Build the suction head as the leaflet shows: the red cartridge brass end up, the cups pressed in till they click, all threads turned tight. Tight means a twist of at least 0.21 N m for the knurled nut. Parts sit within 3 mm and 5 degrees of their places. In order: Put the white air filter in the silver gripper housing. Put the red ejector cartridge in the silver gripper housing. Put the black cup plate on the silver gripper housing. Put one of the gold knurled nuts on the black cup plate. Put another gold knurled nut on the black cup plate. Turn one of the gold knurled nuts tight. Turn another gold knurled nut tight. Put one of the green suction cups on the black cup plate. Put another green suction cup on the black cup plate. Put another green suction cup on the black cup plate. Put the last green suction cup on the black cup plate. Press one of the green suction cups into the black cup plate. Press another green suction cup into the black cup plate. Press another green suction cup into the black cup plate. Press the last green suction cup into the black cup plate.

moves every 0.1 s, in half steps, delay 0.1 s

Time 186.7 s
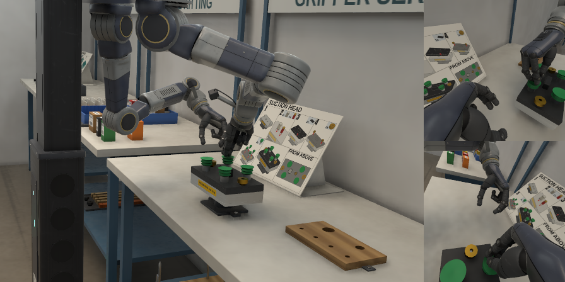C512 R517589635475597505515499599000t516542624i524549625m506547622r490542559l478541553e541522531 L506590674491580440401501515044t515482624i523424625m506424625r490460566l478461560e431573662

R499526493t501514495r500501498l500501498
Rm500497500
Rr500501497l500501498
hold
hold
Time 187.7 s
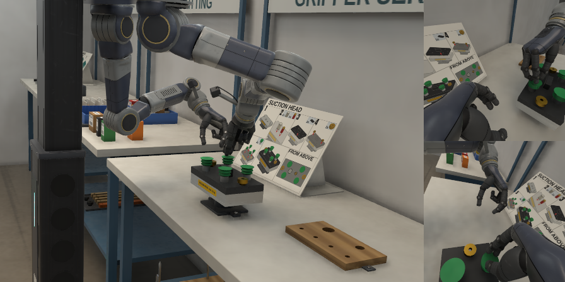C512 R518586633474596504516500599025t515528626i525566628m507570627r490542560l479539555e541521530 L507590674491580440401500515044t515482624i523424625m506424625r490460566l478461560e431573662

R537480434502508509500t500486499i498513498r500499504l500500502
R546492420505510512500r500500502e456498416
R552500415505512514500e444510415
R553506413504514516500i500501500l500500502e438522426
R552508415505514514500e436528439
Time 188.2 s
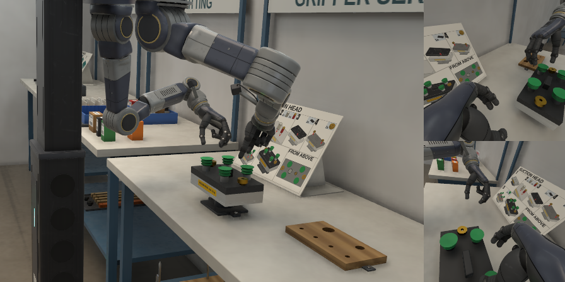C512 R530583613465593511526498597061t515508625i523584626m506585625r490541566l479539557e530519509 L506590674491580440401500515044t515482624i523424625m506424625r490460566l478461560e431573662

R553510416505512514500e439528451
R552512415504512516500e446528465
R552514415504514516500e454524474
R553514416505514514500e466514480
R552516417504512513500
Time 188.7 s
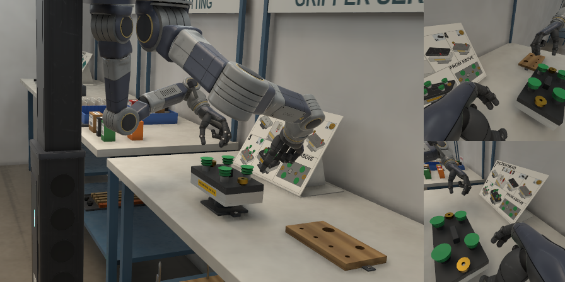C512 R545586589454586521539498592062t515508625i523585626m506585625r490541566l478539559e514527496 L506590674491580440401500515044t515482624i523424625m506424625r490460566l478461560e431573662

R550516419502510511500
R543514428502508511500
R534510442502508509500e501502501
R525508459
R515504472499502501500
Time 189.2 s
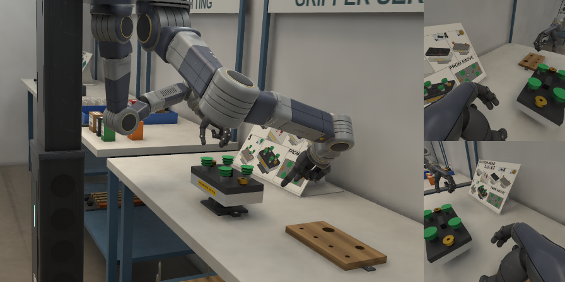C512 R557590570448580529547499588062t515508625i523585626m506585625r490541566l478539559e509530494 L507590674491580441401500515044t515482624i523424625m506424625r490460566l478461560e431573662

R505502487
R500500497500500500500
hold
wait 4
R496498501
hold
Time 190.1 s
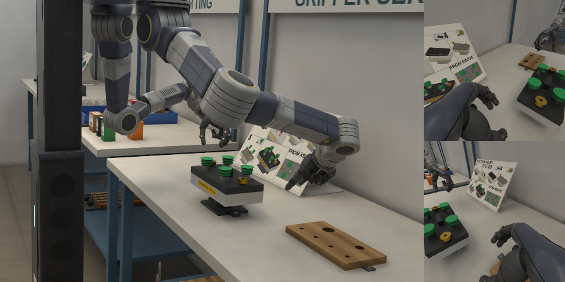C512 R559590568447580529548500588062t515508625i523585626m506585625r490541566l478539559e510530495 L506590674491580441401500515044t515482624i523424625m506424625r490460566l478461560e431573662

hold
hold
hold
hold
hold
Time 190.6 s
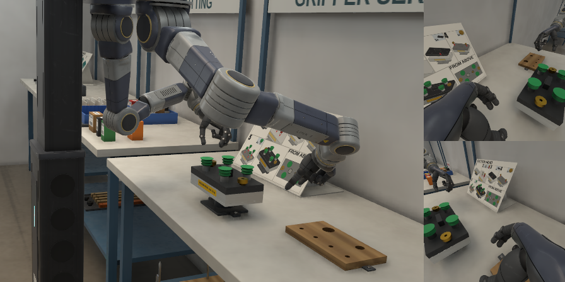C512 R559590568447580529548500588062t515508625i523585626m506585625r490541566l478539559e510530495 L506590674491580440401500515044t515482624i523424625m506424625r490460566l478461560e431573662

hold
hold
hold
hold
hold
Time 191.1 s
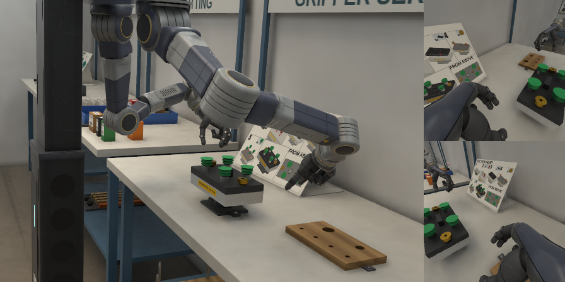C512 R559590568447580529548500588062t515508625i523585626m506585625r490541566l478539559e510530495 L506590674491580440401500515044t515482624i523424625m506424625r490460566l478461560e431573662

done
